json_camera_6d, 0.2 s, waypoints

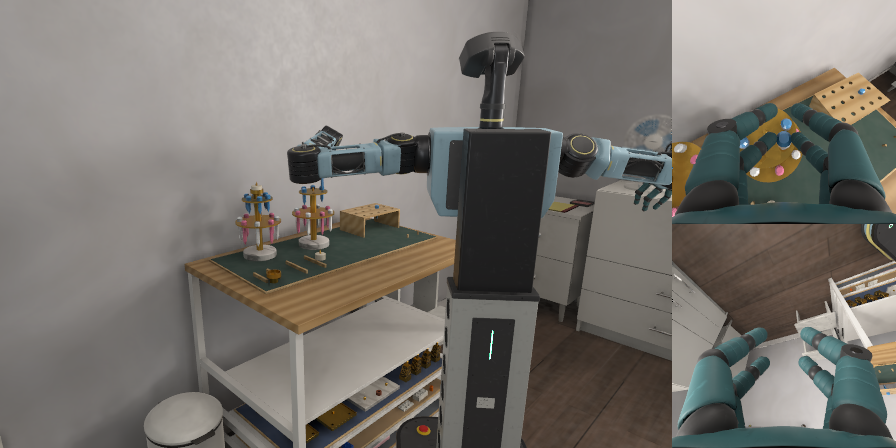R 1073 -71 1630, -14 77 62, -93 11 -35, 34, tips 18 -25 131, 19 25 131, -19 25 131, -19 -25 131. L -53 -201 1764, -15 37 92, 98 -6 18, 13, tips 18 15 131, 19 -14 131, -19 -15 131, -19 16 131. Base. Camera 606, 0 -96 -28
{"right": {"position": [1.073, -0.071, 1.630], "rotation": [0.332, 0.632, -0.700, -0.932, 0.107, -0.346], "gripper": 0.034, "thumb": [0.018, -0.025, 0.131], "index": [0.019, 0.025, 0.131], "middle": [-0.019, 0.025, 0.131], "ring": [-0.019, -0.025, 0.131]}, "left": {"position": [-0.053, -0.201, 1.764], "rotation": [-0.124, -0.927, 0.354, 0.981, -0.061, 0.184], "gripper": 0.013, "thumb": [0.018, 0.015, 0.131], "index": [0.019, -0.014, 0.131], "middle": [-0.019, -0.015, 0.131], "ring": [-0.019, 0.016, 0.131]}, "base": [0.000, 0.000, 0.000]}

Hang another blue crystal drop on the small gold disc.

{"right": {"position": [1.073, -0.071, 1.630], "rotation": [0.333, 0.632, -0.700, -0.932, 0.108, -0.345], "gripper": 0.033, "thumb": [0.018, -0.025, 0.131], "index": [0.019, 0.025, 0.131], "middle": [-0.019, 0.025, 0.131], "ring": [-0.019, -0.025, 0.131]}, "left": {"position": [-0.054, -0.187, 1.768], "rotation": [-0.125, -0.927, 0.354, 0.981, -0.062, 0.184], "gripper": 0.013, "thumb": [0.019, 0.015, 0.131], "index": [0.019, -0.014, 0.132], "middle": [-0.019, -0.005, 0.129], "ring": [-0.019, 0.006, 0.128]}, "base": [0.000, 0.000, 0.000]}
